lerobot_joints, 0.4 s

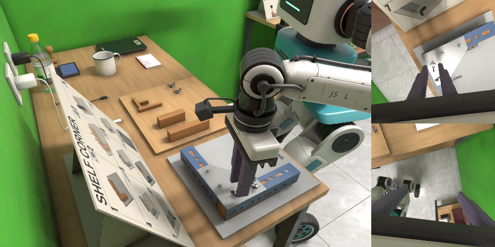R joints 146 71 -113 106 -64 114 -143, 349 -380 296, 0 0 -100, 0 -100 0, 128. L joints 79 79 -72 94 88 -97 20, 420 488 98, 0 0 -100, 10 -99 0, 27. Torso joints 286. Base. Camera 570 831 548, -8 -77 -63, -99 11 0
{"right_j1.pos": 146.2, "right_j2.pos": 71.0, "right_j3.pos": -113.2, "right_j4.pos": 105.9, "right_j5.pos": -64.1, "right_j6.pos": 114.1, "right_j7.pos": -143.1, "right_grip.pos": 100, "left_j1.pos": 78.5, "left_j2.pos": 79.2, "left_j3.pos": -71.9, "left_j4.pos": 94.0, "left_j5.pos": 88.2, "left_j6.pos": -96.9, "left_j7.pos": 20.1, "left_grip.pos": 21, "t1.pos": 285.8, "forward.pos": 0.0, "left.pos": 0.0, "turn_left.pos": 0.0}

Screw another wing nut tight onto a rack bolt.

{"right_j1.pos": 146.2, "right_j2.pos": 71.0, "right_j3.pos": -113.2, "right_j4.pos": 105.9, "right_j5.pos": -64.1, "right_j6.pos": 114.1, "right_j7.pos": -143.1, "right_grip.pos": 100, "left_j1.pos": 79.5, "left_j2.pos": 79.2, "left_j3.pos": -73.1, "left_j4.pos": 93.9, "left_j5.pos": 88.6, "left_j6.pos": -96.8, "left_j7.pos": 75.0, "left_grip.pos": 21, "t1.pos": 285.9, "forward.pos": 0.0, "left.pos": 0.0, "turn_left.pos": 0.0}
